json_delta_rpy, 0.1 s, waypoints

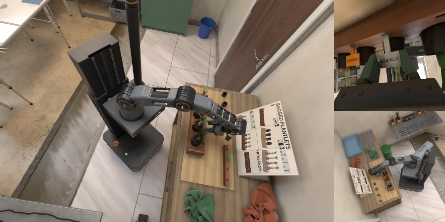R 481 243 119, -64 -19 -74, 29 -96 0, 44. Base. Camera 468 -260 965, -25 41 -88, 74 67 11

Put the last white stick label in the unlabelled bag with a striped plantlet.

{"arm": {"position": {"x": 0.0, "y": 0.0, "z": -14.0}, "rotation": {"roll": 0.1, "pitch": -0.1, "yaw": -0.1}, "grip": 0.58}, "base": {"forward": 0.2, "left": 0.0, "turn_left": 0.0}}
